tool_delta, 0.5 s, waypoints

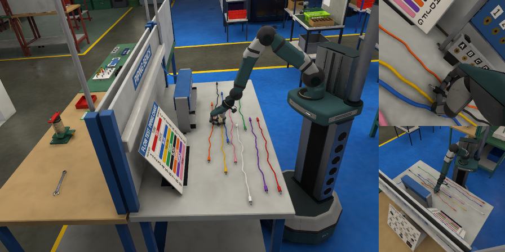R 88 967 1436, 0 100 0, -99 0 15, 7, tips 18 27 106, 19 53 108, 6 43 75. Base. Camera 964, -5 55 83, 100 9 0

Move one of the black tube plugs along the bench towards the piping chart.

R500498504501500500493t500507498i501494497m500500496 B500500500
